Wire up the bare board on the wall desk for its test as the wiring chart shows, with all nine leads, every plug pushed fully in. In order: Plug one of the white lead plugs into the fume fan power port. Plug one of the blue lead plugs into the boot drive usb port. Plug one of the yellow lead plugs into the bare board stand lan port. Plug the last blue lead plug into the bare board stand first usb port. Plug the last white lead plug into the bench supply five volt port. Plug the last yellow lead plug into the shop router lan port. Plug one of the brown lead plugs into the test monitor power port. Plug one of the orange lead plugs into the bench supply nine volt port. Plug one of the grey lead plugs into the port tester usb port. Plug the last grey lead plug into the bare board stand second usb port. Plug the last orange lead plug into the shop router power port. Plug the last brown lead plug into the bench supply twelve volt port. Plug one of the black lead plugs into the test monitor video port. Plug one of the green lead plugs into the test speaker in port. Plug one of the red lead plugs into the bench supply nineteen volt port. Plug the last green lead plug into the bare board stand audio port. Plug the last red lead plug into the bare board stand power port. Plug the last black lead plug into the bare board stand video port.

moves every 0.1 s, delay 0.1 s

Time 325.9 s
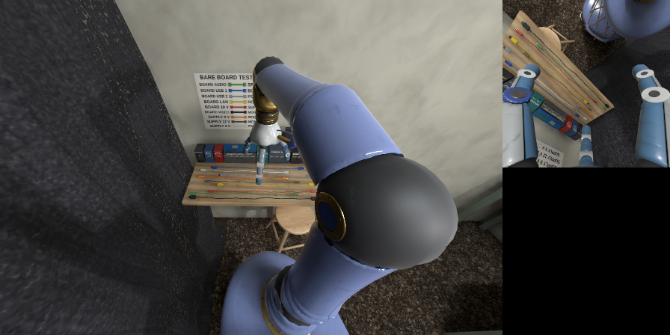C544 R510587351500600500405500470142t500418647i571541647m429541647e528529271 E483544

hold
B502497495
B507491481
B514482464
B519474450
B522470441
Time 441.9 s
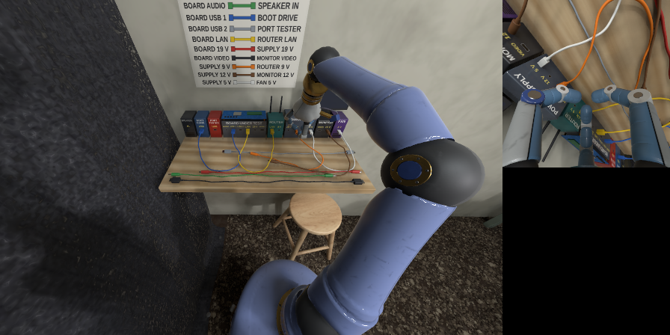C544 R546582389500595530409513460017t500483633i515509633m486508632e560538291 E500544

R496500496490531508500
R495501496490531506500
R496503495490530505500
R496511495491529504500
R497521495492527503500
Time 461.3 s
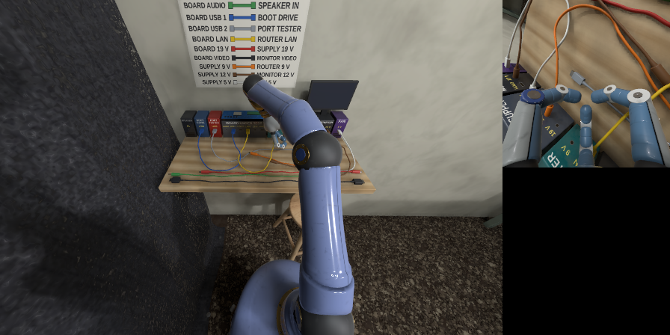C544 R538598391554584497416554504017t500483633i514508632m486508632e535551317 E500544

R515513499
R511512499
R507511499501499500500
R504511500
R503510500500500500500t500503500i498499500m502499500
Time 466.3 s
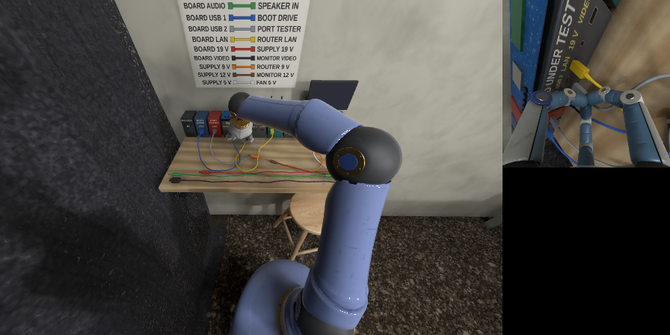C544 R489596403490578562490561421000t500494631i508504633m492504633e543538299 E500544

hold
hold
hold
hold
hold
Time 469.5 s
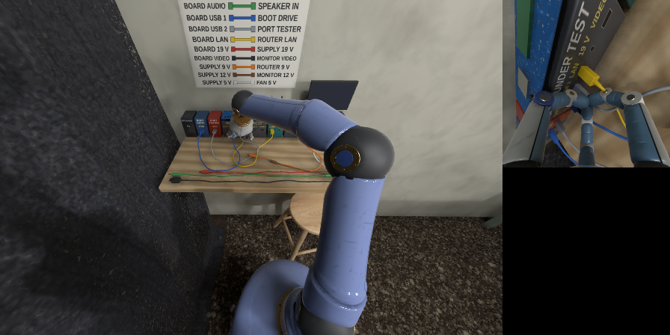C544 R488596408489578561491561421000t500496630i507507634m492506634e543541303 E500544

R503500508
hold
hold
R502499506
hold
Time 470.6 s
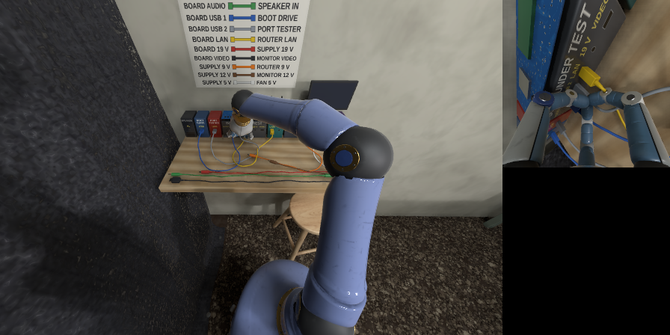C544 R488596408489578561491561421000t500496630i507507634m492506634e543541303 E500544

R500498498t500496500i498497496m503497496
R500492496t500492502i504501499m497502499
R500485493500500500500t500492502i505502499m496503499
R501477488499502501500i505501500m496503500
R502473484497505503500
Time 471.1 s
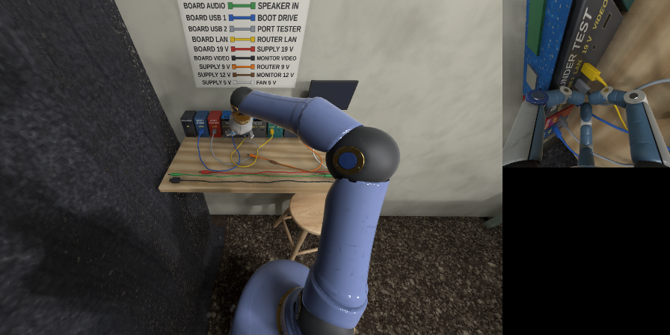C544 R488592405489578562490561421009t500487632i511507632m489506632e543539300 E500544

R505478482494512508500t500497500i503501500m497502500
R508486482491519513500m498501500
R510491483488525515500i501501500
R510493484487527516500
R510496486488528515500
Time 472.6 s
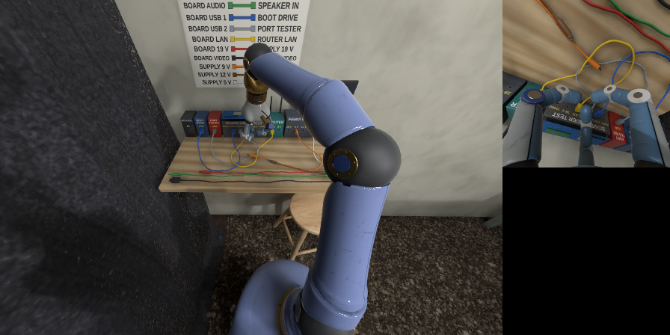C544 R504582382497598520402493518017t500484632i514508632m486508633e540538298 E500544

R510504491490531503500
R510513491491530502500
R509521491492528501500
R509528491492527501500
R508530492493524500500
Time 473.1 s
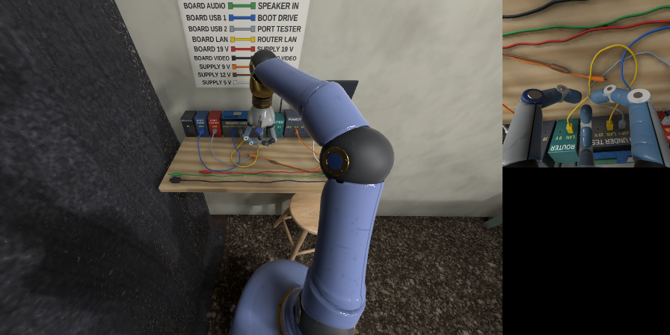C544 R509590377499600504427497568017t500484632i514508632m486508633e540538299 E500544

R505519495496515500500
R502506498
hold
hold
R501511502500499500500
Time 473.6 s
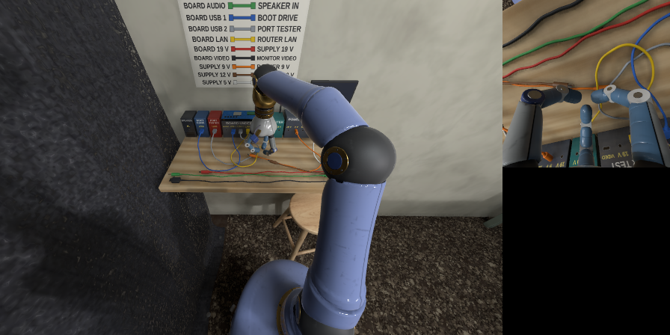C544 R510595376500600501436499577017t500484632i514508632m486508633e540538299 E500544

R502521503499498500500
R502523503
R501519502500499500500
R501515500
R501511500
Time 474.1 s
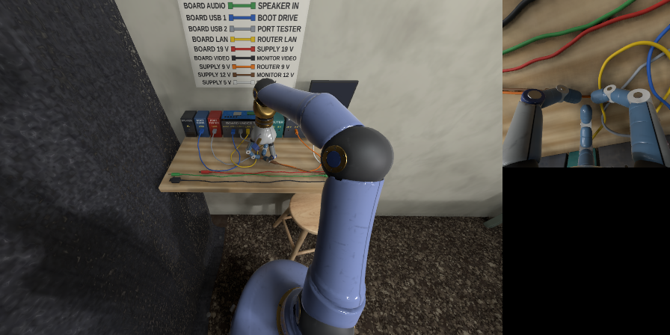C544 R511606377500600500435500576016t500484632i514508632m486508633e541539301 E500544

R501507500
Ri501501502
R500504500500500499500t500504501i498499502m504498501
hold
Rt500504501i497498502
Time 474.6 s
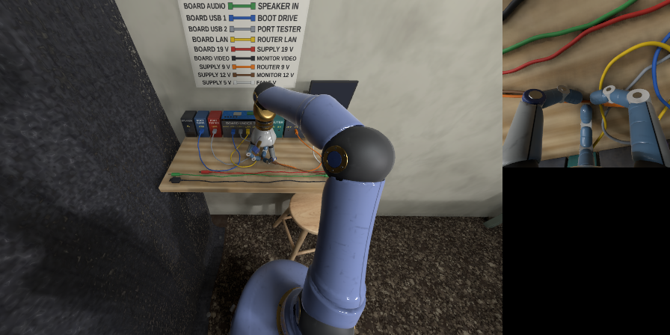C544 R511607377500600500435500576012t500486632i512507631m488507632e541539301 E500544

Rt500504500i497498501m504498500
Rt500504500i497498501m504498500
Rt500504501i497498501m504498501
Rt500504501i502501501m504498501
Rt500504500i502501501m504497500
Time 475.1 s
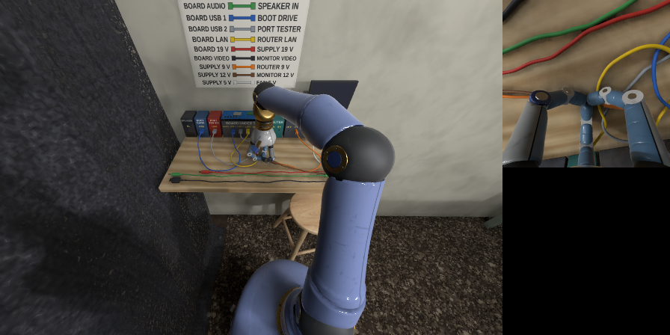C544 R511606377500600500435500576002t500492633i509505632m492506633e541539300 E500544

Rt500501499i499500500m501498499
Rt500504497i493496497m506495495
Rt500508494i489493492m511492491
Rt500511492i486492489m514491488
Ri487492490
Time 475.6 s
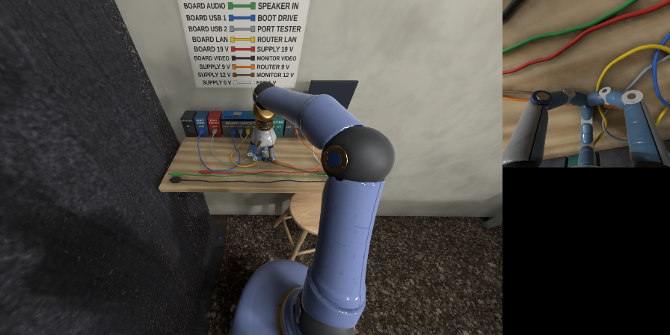C544 R511607377500600500435500576001t500493632i508505631m493505632e541539300 E500544

Rt500510493
hold
hold
R502498501
R505492502
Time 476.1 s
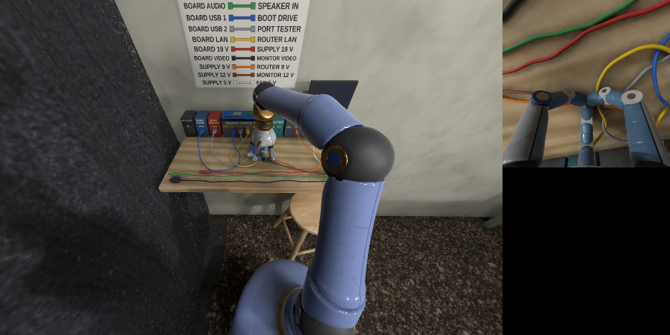C544 R511606377500600500435500576000t500493632i508504631m493505632e541539300 E500544

R512489504
R518489507m513491488
R525493509
R528497511
R530499511e513505507
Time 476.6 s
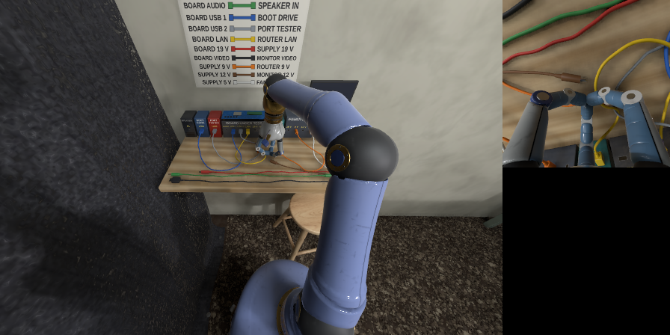C544 R522602381500600500435500576000t500493632i508504631m493505632e544540302 E500544

R531500511
R531501511
R528502511
R523505508
R518508506
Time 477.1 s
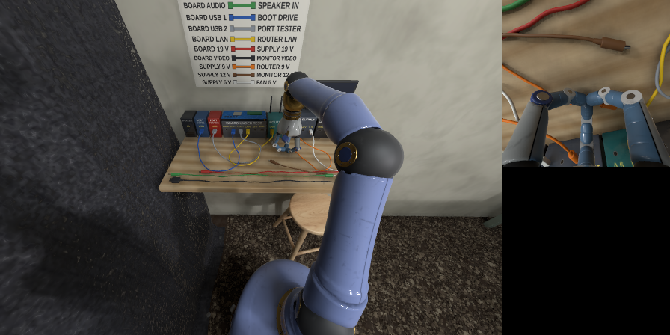C544 R537603386500600500435500576000t500493632i508504631m493505632e550543305 E500544

R510506504t500504495i493496493m507495492
R503502501t500491499i505503499m494502498
Rt500482501i514508501m485507500
Rt500481503i516510502m484509501
Rt500489501i511507502m489507502
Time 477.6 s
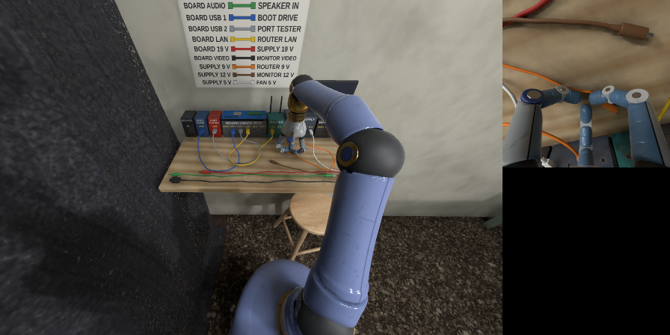C544 R540605387500600500435500576027t500477633i518510632m482510632e551543306 E500544

Rt500497500
Rt500500499
hold
hold
R500498500
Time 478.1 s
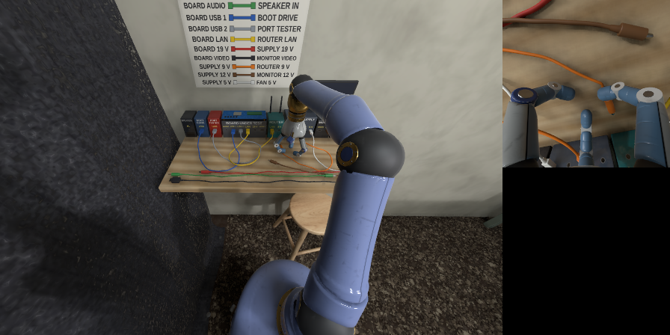C544 R540605387500600500435500576037t500474632i523513632m477513632e551543306 E500544

R500491500
R500484500
R500480500
R500481500
R500488500
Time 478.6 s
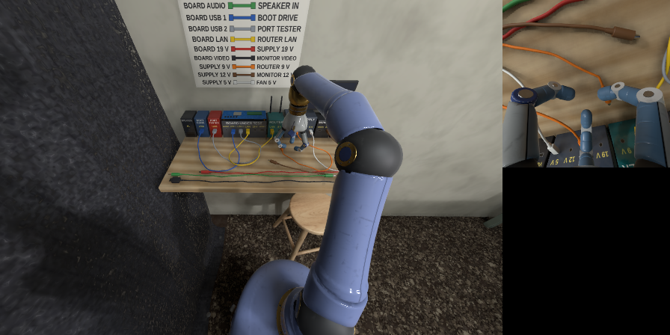C544 R540597387500600500435500576037t500474632i523513632m477513632e550543306 E500544

hold
hold
R500500500
R500500500500502500500t500503500i498499500m502498500
R498500498504513501500t500505500i493496500m504497500
R496500496509526502500t500505500i494496500
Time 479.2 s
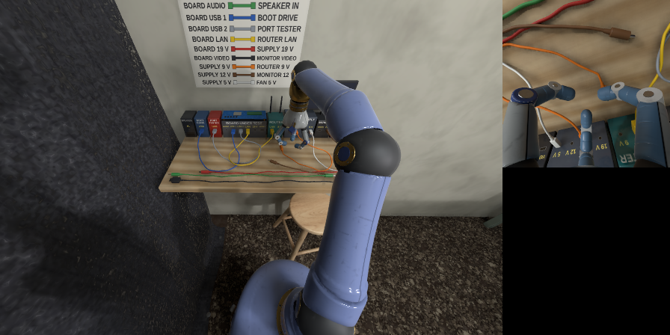C544 R540596387500600501438499578034t500475632i522513632m478513633e549542304 E500544

R495499494511532503500t500504500m504498500
R495499495511533504500i496498500m504498500
R496499495511532506500t500503500m504498500
R495499495511531507500t500503500m503498500
R496499495511531508500t500501500i498498499m502499499
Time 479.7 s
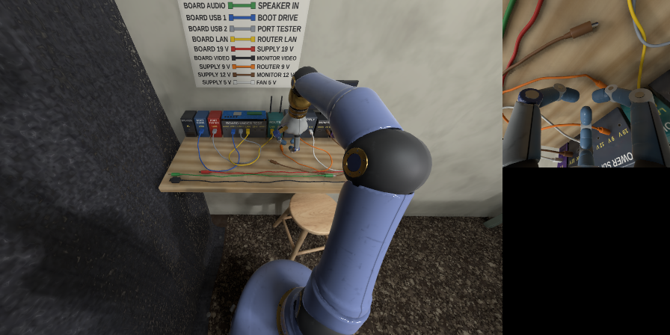C544 R537596385499598521492479598020t500481633i515509633m484509633e545534289 E500544

R495499496511531509500t500504497i493496496m507496496
R495500495511531511500t500500499i499499499m501499499
R495500495511530512500t500503499i497498498m504498498
R495499495511530513500t500500502i504502502m497502502
R495499496510529515500i503502502
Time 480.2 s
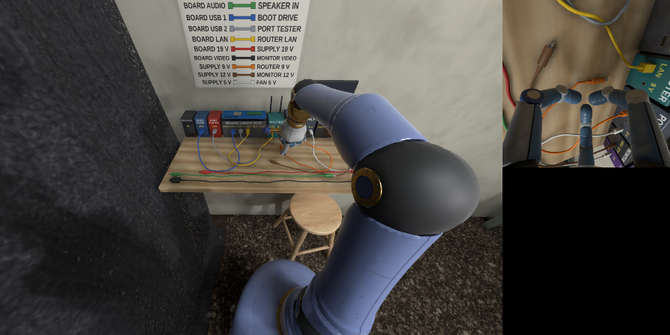C544 R534596383499591541551466579011t500484631i511506630m489507630e540530275 E500544

R495500495510528516500t500499501
R496500496510526515500
R497500497506516510500
hold
R500500500
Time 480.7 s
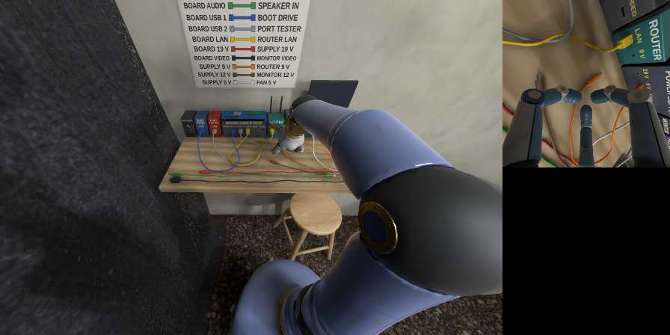C544 R532595382498584554585473545017t500484632i514508632m486508632e537529267 E500544

hold
R500501502
R501508510500499500500
R501514517500498500500
R501517517
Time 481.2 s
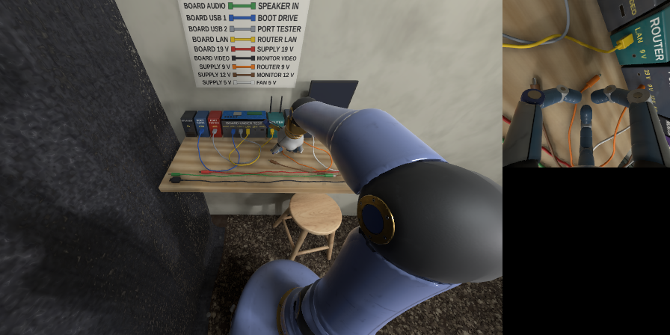C544 R532599386497584554584473546017t500484632i514508632m486508632e538529272 E500544

R501516513501499500500
R501514508
R500512504t500503500i498499500m502499500
R499507502t500505500i496498500m504498500
R500504502
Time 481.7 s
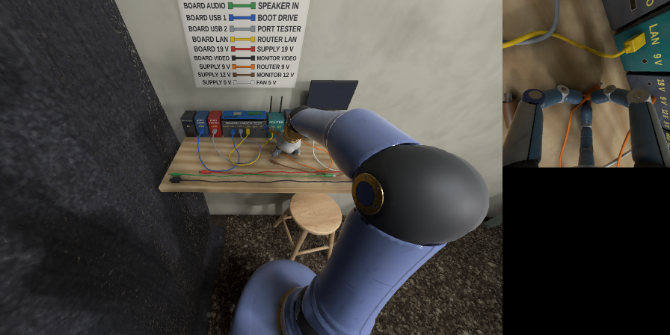C544 R532605390497584555584473547012t500487632i512507632m488508632e540530277 E500544

R501504504t500504500i498499500m503497500
Rt500504501i501500501m503497501
R500503503t500499500m504497500
R500503503m504497500
Rt500504497i496497498m504497496
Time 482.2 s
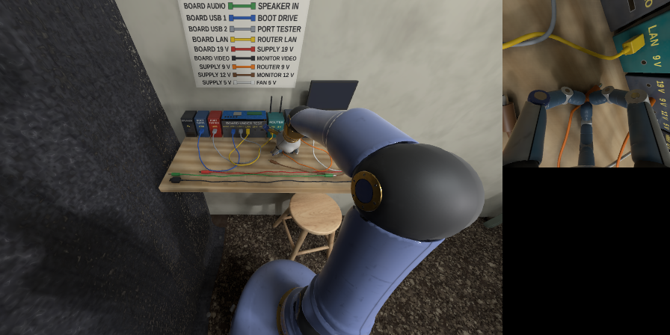C544 R532605391497584555584473547007t500489632i512506632m492505633e540531278 E500544

hold
R500498501
R500492501
R500485501m504497497
R500482500t500504498i497499499m505496496
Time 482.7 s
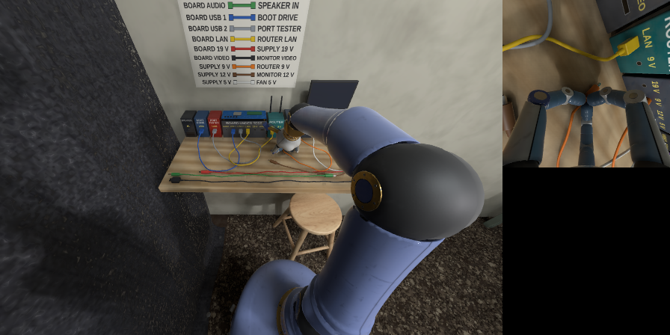C544 R532602391497584555584473547004t500490632i509505630m492506632e540530277 E500544

R500487500t500505497i497498498m506496495
Ri496498498m507495495
Rt500506496i496498498m507494494
Rt500506496i496498498m508493494
R500498501
